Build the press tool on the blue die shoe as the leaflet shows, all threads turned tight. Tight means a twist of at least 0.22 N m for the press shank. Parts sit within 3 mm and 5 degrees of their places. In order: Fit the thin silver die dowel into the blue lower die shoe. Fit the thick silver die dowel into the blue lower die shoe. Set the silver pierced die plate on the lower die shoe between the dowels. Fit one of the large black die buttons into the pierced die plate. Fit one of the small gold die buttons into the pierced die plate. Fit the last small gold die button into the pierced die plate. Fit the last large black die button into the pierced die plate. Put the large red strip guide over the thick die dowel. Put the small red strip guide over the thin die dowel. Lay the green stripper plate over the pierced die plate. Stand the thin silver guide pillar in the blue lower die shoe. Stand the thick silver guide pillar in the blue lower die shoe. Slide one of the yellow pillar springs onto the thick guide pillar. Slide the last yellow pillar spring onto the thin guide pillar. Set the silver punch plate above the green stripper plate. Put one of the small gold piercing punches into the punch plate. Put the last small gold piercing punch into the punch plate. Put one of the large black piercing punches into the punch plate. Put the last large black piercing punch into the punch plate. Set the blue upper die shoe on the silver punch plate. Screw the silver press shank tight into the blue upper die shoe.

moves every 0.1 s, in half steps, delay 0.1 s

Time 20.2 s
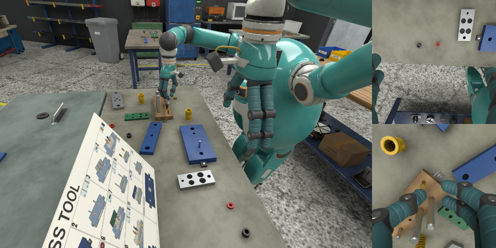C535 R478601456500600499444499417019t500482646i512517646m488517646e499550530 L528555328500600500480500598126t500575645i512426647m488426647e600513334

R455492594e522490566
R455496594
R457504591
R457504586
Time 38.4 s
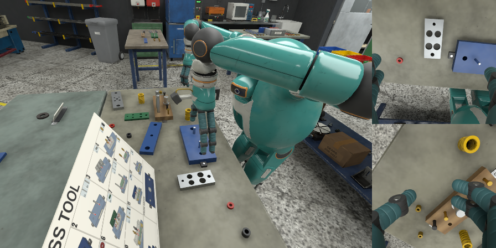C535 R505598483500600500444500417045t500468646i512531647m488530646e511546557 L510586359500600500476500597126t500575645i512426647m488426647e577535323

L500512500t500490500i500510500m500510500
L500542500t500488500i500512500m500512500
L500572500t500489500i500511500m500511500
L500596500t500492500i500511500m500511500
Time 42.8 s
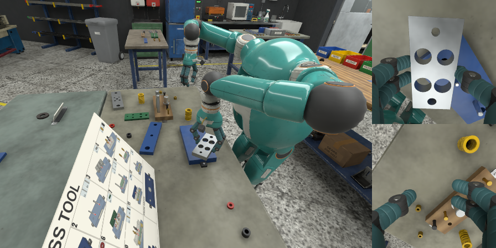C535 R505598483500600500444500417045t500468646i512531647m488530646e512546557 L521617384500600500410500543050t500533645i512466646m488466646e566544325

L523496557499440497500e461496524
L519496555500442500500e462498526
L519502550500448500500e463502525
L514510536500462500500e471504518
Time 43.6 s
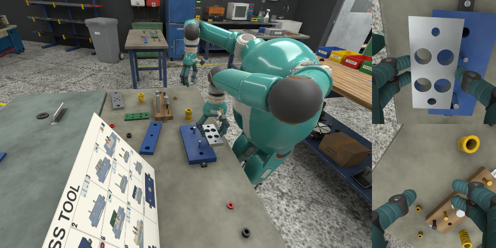C535 R505598483500600500444500417045t500468646i512531647m488530646e512546557 L528620402500600500402500481050t500533645i512466646m488466646e553545333

hold
hold
L483496509
L466498519
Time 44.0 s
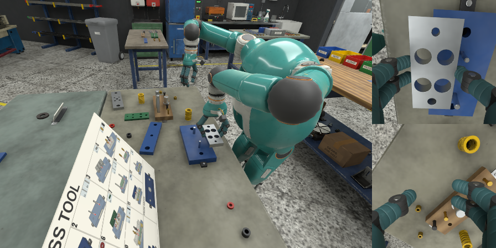C535 R505598483500600500444500417045t500468646i512531647m488530646e512546557 L526620403500600500402500481050t500533645i512466646m488466646e552545334

L450498531499500502500
L443500534498500503500
L452502528
L468504519499500502500
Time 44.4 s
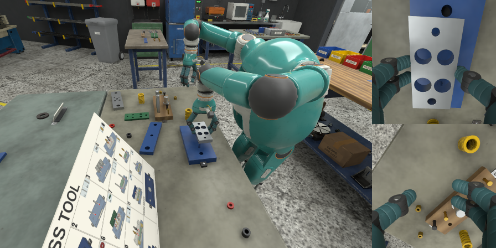C535 R505598483500600500444500417045t500468646i512531647m488530646e511546557 L515621409499600499402499481050t500533645i512466646m488466646e543547341

L486502508
L496498502
L500496500
hold
hold
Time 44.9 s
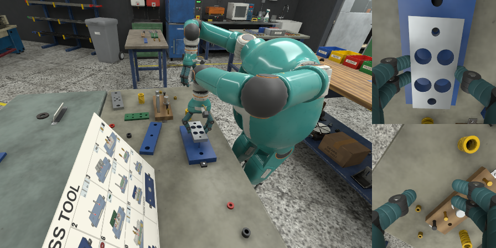C535 R505598483500600500444500417045t500468646i512531647m488530646e512546557 L513621410498600499402498481050t500533645i512466646m488466646e542548342

L500500500
L500506500
L502506501
L502502501
L500500500
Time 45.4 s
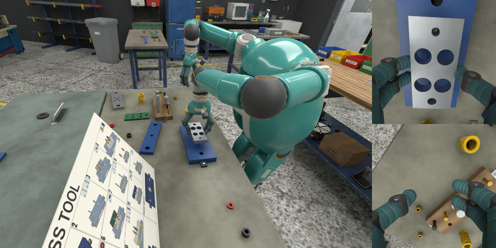C535 R505598483500600500444500417045t500468646i512531647m488530646e512546557 L513623410498600499402498481050t500533645i512466646m488466646e542549342

L500502500
L500506500
L500508500
L500508500
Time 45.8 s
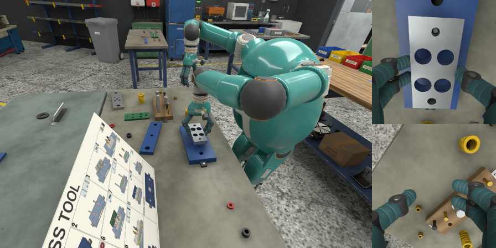C535 R505598483500600500444500417045t500468646i512531647m488530646e512546557 L513625410498600499402498481050t500533645i512466646m488466646e541550342

L500506500
L500506500
L500508500
L500508500
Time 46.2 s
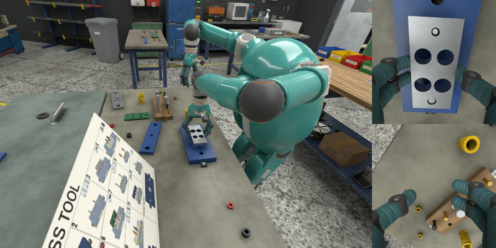C535 R505598483500600500444500417045t500468646i512531647m488530646e512546557 L513627410498600499402498481050t500533645i512466646m488466646e541552342

L500508500
L502506501
L502506501
L500508500
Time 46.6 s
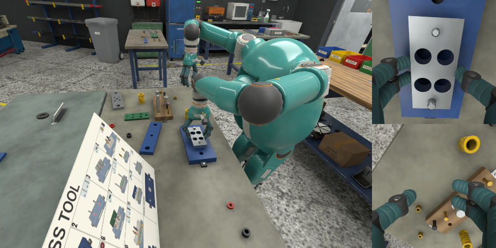C535 R505598483500600500444500417045t500468646i512531647m488530646e512546557 L514630410498600499402498481050t500533645i512466646m488466646e541553342

L500508500
L499504502
L499500502
hold
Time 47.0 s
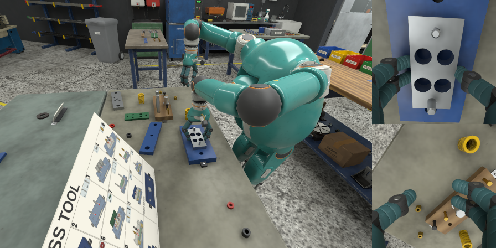C535 R505598483500600500444500417045t500468646i512531647m488530646e512546557 L513631410499600499402498481050t500533645i512466646m488466646e541554342

hold
L502504501t500486497i500511498m500511498
L502502501t500500501i500501500m500501500
Lt500501500i500499500m500499500
L500502500t500502500i500497500m500497500
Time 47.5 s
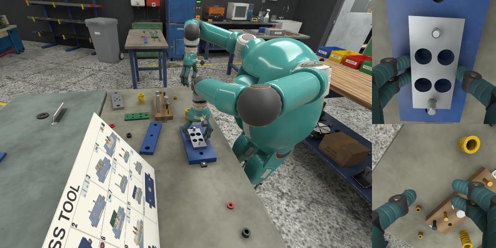C535 R505598483500600500444500417045t500468646i512531647m488530646e512546557 L514631410498600499402498481054t500536645i512465646m488465646e541554342

Lt500503499i500496500m500496500
L500498500t500507500i500493500m500493500e498490503
L500484500t500507500i500492500m500492500
L500466500i500496500m500495500
L500462500t500502500m500499500
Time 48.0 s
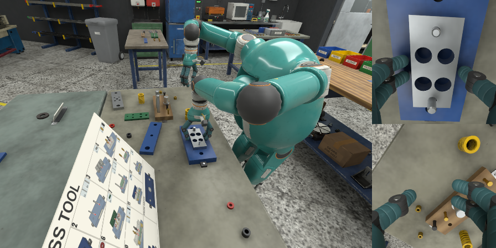C535 R505598483500600500444500417045t500468646i512531647m488530646e511546557 L513629410498600499402498481067t500542645i512458646m488458646e541551343

L501468498
L501482498
L500494500
hold
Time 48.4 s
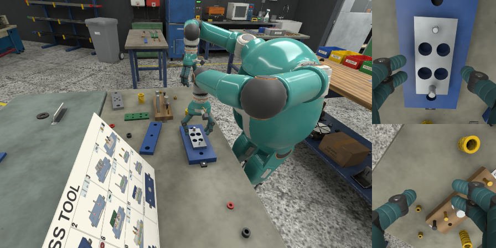C535 R505598483500600500444500417045t500468646i512531647m488530646e511546557 L513624410498600499402498481068t500543645i512457646m488458646e542549342

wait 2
Lt500505501i500496501m500496501
Lt500515503i500486502m500485502
Lt500523502i500477502m500479502
Lt500526499i500477500m500474499
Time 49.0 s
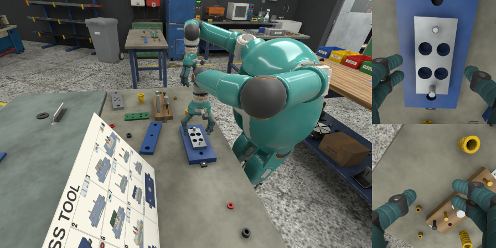C535 R505598483500600500444500417045t500468646i512531647m488530646e511546557 L513624410498600499402498481095t500557648i512444649m488445649e541549342

Lt500517498i500482498m500481498
Lt500510498i500490498
hold
hold
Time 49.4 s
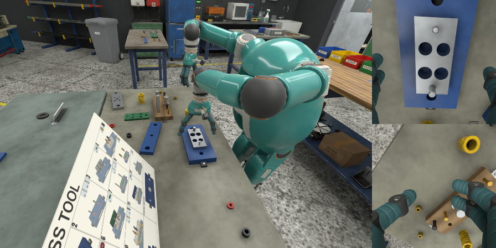C535 R505598483500600500444500417045t500468646i512531647m488530646e511546557 L513624410498600499402498481126t500575646i512427647m488426647e541549342

L503488490t500496500i500503500m500504500
L507478476t500488500i500511500m500512500
L515484451t500488500i500511500
R500500500 L523498423t500490499i500510499m500510499
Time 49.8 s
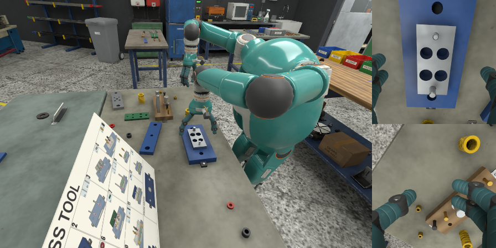C535 R505598483500600500444500417045t500468646i512531647m488530646e511546557 L515621405498600499402498481112t500565646i512436647m488436647e546547338

L529506406t500493499i500510499m500511499
L531506398t500494500i500510500m500511500
L533508394t500495500i500512500m500512500e597488448
L533508394t500494500i500512499m500513497e603484453
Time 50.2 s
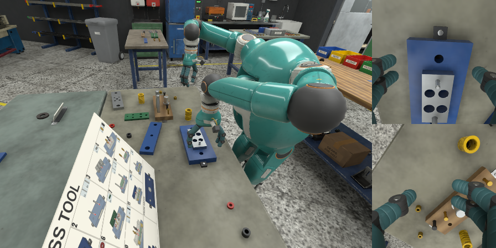C535 R505598483500600500444500417045t500468646i512531647m488530646e511546558 L522622383498600499402498481092t500557646i512448647m488449647e566545324

L534508397501500498500t500493500i500511495m500512494e598486466
L532508396t500492500i500512489m500513487
L530508395t500491499i500513485m500512487
L532508396t500491496i500511489m500511491
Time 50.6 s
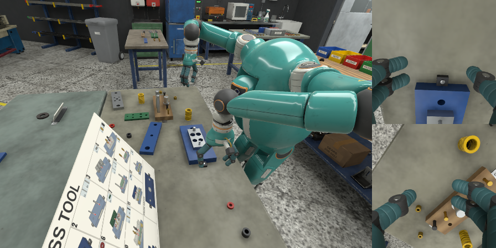C535 R505598483500600500444500417045t500468646i512531647m488530646e511546558 L529624360499600500402499481065t500548645i512465637m488466635e588543318

L532508396t500491492i500510494m500510496
L532508396t500490488i500509498m500508498
L530508395t500488487i500506499m500505499
L530508395500500500500t500490492i500504500
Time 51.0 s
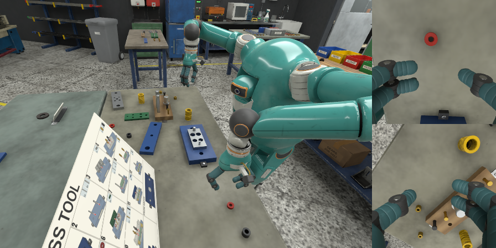C535 R505598483500600500444500417045t500468646i512531647m488530646e511546558 L536626337500600500402499481041t500534633i512476631m488476631e605540318

L530510400t500492496m500501500
L528512408t500494499
L521516431t500495500
L513520457
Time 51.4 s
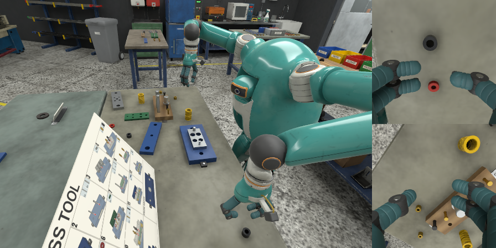C535 R505598483500600500444500417045t500468646i512531647m488530646e511546558 L542628319500600500402500481032t500526629i512478631m488477630e611538319

L505514480
hold
hold
hold
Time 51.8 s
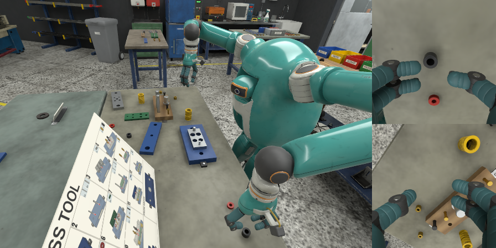C535 R505598483500600500444500417045t500468646i512531647m488530646e511546557 L543630315500600500402500481030t500524630i512478631m488477630e611538319

hold
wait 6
L504512500
L510524499
L507538500
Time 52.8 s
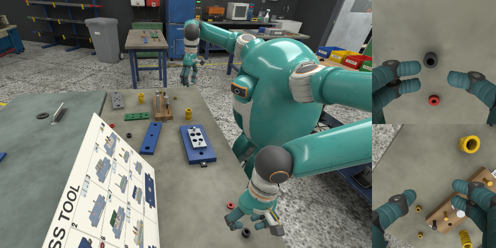C535 R505598483500600500444500417045t500468646i512531647m488530646e511546557 L544632315500600500402500481030t500524630i512478631m488477630e611539319

L501544498t500497500i500504500m500504500
L500538500t500489500i500512500m500512500
L500524500
L500512500t500491500i500505500m500505500
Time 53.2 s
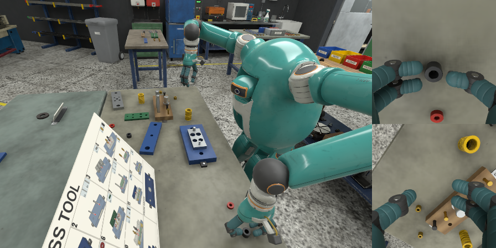C535 R505598483500600500444500417045t500468646i512531647m488530646e511546557 L545640315500600500402500481017t500518630i512484631m488484631e608541318

Lt500504499i500501499
Lt500503498i500502498m500502498
Lt500500498i500504498m500504498
Lt500497498i500504498m500504498
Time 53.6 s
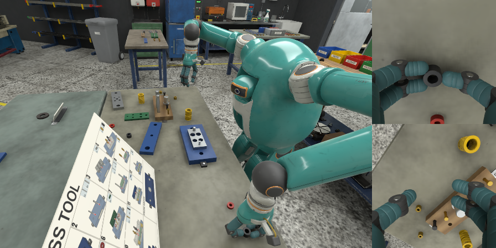C535 R505598483500600500444500417045t500468646i512531647m488530646e511546557 L545641315500600500402500481015t500518629i512487630m488486630e608541318

hold
Lt500495499i500505499m500504499
Lt500496499
L500496500
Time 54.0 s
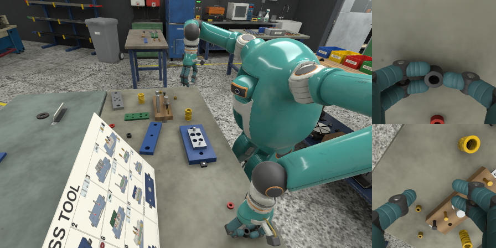C535 R505598483500600500444500417045t500468646i512531647m488530646e511546557 L545641315500600500402500481012t500517629i512488630m488487630e608541318

L499484506i500505498
L494468518t500496498m500504498
L487464543
L481470572501500498500
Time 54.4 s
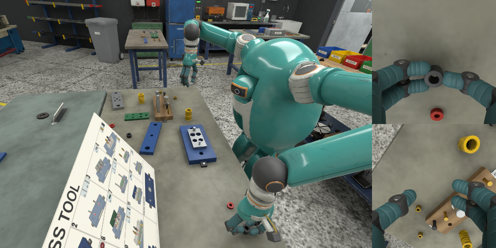C535 R505598483500600500444500417045t500468646i512531647m488530646e511546557 L544637318500600500402500481012t500517629i512488631m488488631e609540319

L476474590
L472476597
L472480601
L472482601e444508500
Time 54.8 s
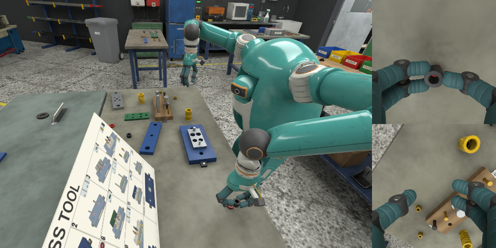C535 R505598483500600500444500417045t500468646i512531647m488530646e511546557 L538631338500600500402500481012t500517629i512488631m488488631e603541318

L473482602e436504502
L472480601
L474484601501500498500
L472482601
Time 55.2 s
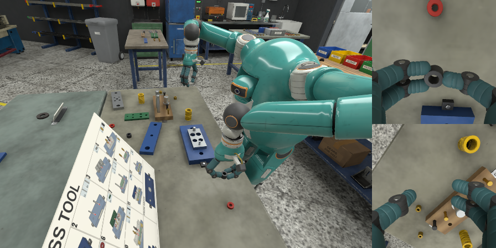C535 R505598483500600500444500417045t500468646i512531647m488530646e511546557 L532627360500600500402500481012t500517629i512488631m488488631e587543318

L473482600
L472482601
L472482601e403502541
L473484600
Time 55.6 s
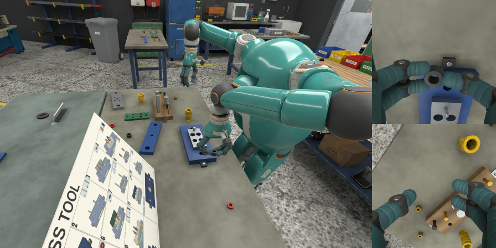C535 R505598483500600500444500417045t500468646i512531647m488530646e511546557 L526623382500600500402500481012t500517629i512488631m488488631e566545325

L473490600500502500500
L472502601
L473518595
L475532583e428522565
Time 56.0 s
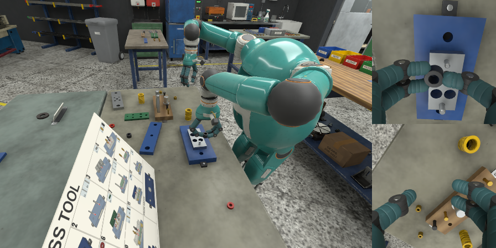C535 R505598483500600500444500417045t500468646i512531647m488530646e511546557 L519622404500600499402500482012t500517629i512488631m488488631e546548338

L482536559
L491530536
L495518516
Lt500497499i500505496
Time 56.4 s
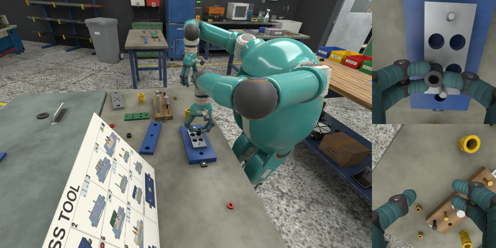C535 R505598483500600500444500417045t500468646i512531647m488530646e511546557 L516629416500600500402500482012t500517629i512488631m488488631e538552346

hold
hold
hold
L500500500501500498500
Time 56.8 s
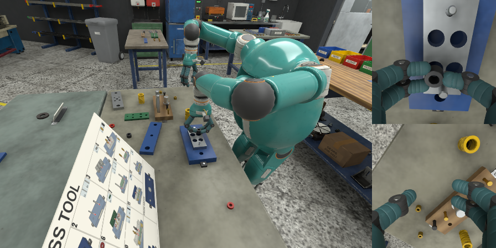C535 R505598483500600500444500417045t500468646i512531647m488530646e511546557 L516629416500600500402500482012t500517629i512488630m488488631e538552346

L500502500501500494500
L500504500501500491500
L500504500499500490500
L498504499
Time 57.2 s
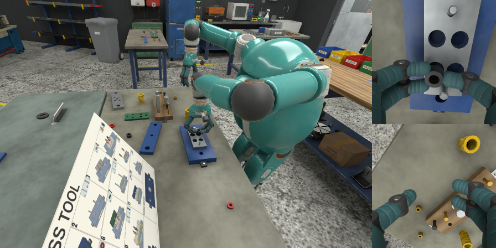C535 R505598483500600500444500417045t500468646i512531647m488530646e511546557 L516630416505600500402505482012t500517629i512488630m488488631e537553346

L498506499499500497500
L501506498
L500506500
L500506500
